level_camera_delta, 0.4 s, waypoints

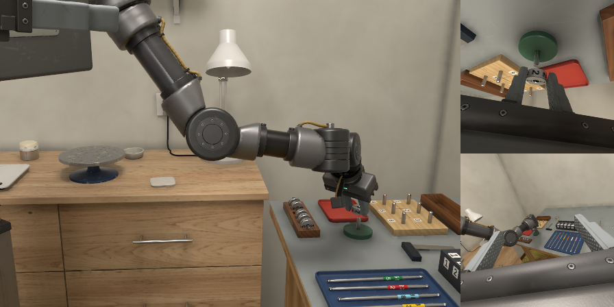R -144 -2 463, 76 7 65, 64 11 -76, 110. L 306 441 1069, 35 82 45, -76 -4 65, 31. Camera 513, 0 28 96, 100 -1 0

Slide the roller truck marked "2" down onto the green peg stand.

R500500500 L502506498497494496469
